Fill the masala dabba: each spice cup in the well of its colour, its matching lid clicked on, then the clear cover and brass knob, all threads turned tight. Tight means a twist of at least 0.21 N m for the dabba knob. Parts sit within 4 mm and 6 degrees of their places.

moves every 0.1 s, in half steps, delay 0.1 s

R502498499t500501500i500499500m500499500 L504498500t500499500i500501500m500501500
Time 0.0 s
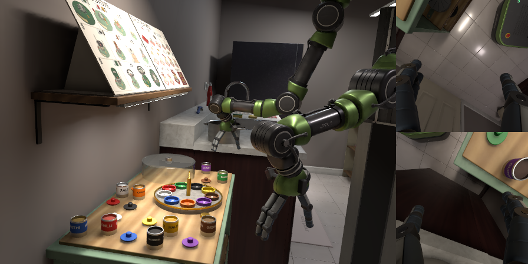C510 R543586641500600500409500459126t500425646i512574647m488574647e605522596 L559586429500600500591500541126t500575645i512426647m488426647e617499455

R500496496501496502500t500509500i500491500m500491500 L497498495499502505500t500491500i500509500m500509500
R493492488502488503500t500512500i500488500m500488500 L485496490494508513500t500488500i500512500m500512500
R486482473502472503500t500511500i500489500m500489500 L474488480488518523500t500489500i500511500m500511500
R478472452502456503500t500510499i500490499m500490499 L470478474483530531500t500489500i500511500m500511500
R477460430501442502500t500511500i500489500m500489500 L474460469479546536500t500489500i500511500m500511500
R478450408500430500500t500511500i500489500m500489500 L482444466474560534500t500489500i500511500m500511500
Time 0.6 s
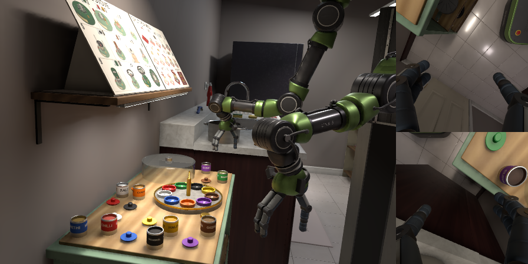C510 R540584636498600501417499445100t500441646i512558647m488558647e607523592 L555584425488599495594513531101t500560646i512442647m488442647e623505458

R483444394501422497500t500512500i500488500m500488500 L497430467471572526500t500489500i500511500m500511500
R485440385501418497500t500511500i500489500m500489500 L515420470470578516500t500489500i500511500m500511500
R489440383501418497500t500503500i500498500m500498500 L534416475469582502500t500499500i500501500m500501500
R491442384499418498500t500516498i500488499m500488499 L551414481469584491500t500489499i500508499m500508499
R493442387499418498500t500502500i500498500m500498500 L569414487470582481500t500496500i500504500m500504500
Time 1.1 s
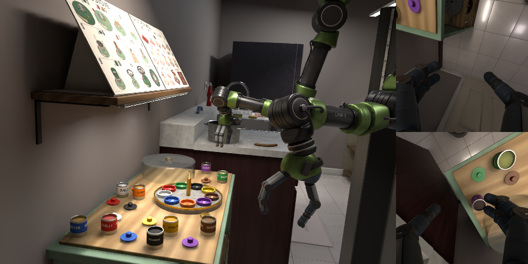C510 R536573615500600501457501410073t500454646i512545647m488545647e615525585 L555570419470594488594527478075t500547646i512454647m488454647e637516465

R498444387499418498500t500516498i500487499m500487499 L583412495472582473500t500496500
R502444387500416500500t500497500i500501500m500501500 L597412507478580467500t500489498i500510499m500510499
R506442385498416501500 L610414520485580463500t500500499i500501500m500501500
R513442385498416501500t500493501 L618420537493580460500t500502500
R517442385498418501500 L622428553500580461500
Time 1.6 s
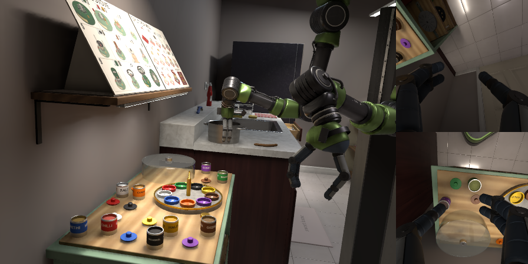C510 R536562592500600501513501401061t500461645i512539646m488539646e623526582 L572553420481597487569504428058t500537645i512463646m488463646e650522471

R525444385500418500500 L619442566508582463500
R530444387500418500500 L612456575513584467500
R537444387500416500500 L593468570511586475500
R543444388497416499500 L570476558507588484500
R547446395497420499500 L550482549503586493500
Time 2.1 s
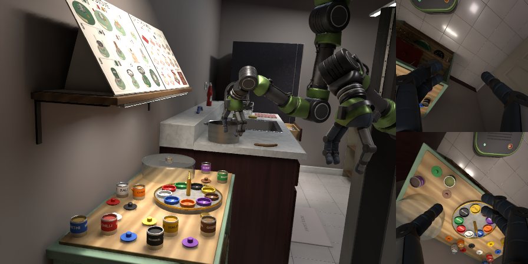C510 R542550569500600501564501424064t500459646i512540646m488540646e630527582 L594543433498600498519498402064t500541645i512460647m488460647e666526478

R549450406497426499500 L537488543501580497500
R544458422498440501500 L529494536502566499500
R536468443500454500500 L520498530500550500500
R525478464500470500500 L515500521500534500500
R514488480
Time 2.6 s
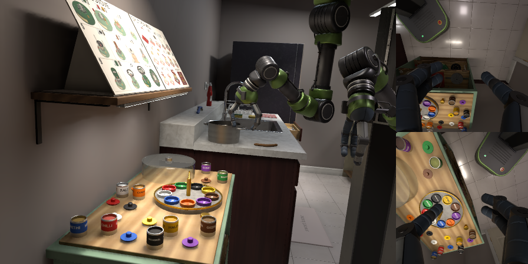C510 R550542554499600501590501457064t500459646i512540646m488540646e633527583 L600541441500600499474499403064t500541645i512460647m488460647e676527482

hold
hold
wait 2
L503498501
hold
R504498502 L503498501
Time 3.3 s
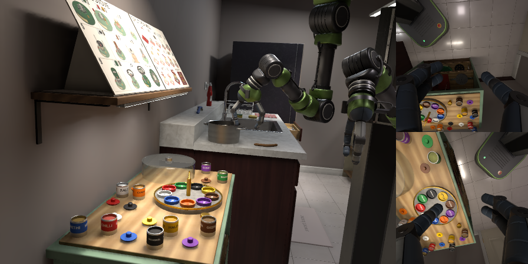C510 R551541551499600500593501463064t500459646i512540646m488540646e633527583 L601541442500600499466499406064t500541645i512460647m488460647e679527483

L504496502
R504498502
hold
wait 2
B503501496
B510504486
